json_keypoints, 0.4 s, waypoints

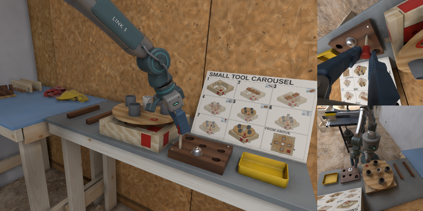R 665 -270 928, 44 -18 -88, 58 80 13, 24. Camera 102 -562 1182, 79 55 -28, 58 -82 4
{"arm": {"points": [611.5, -247.9, 1033.0, 651.9, -287.5, 924.9, 677.4, -252.4, 930.5]}}

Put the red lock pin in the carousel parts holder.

{"arm": {"points": [611.7, -247.9, 1006.6, 659.0, -277.9, 900.0, 670.7, -261.8, 902.6]}}
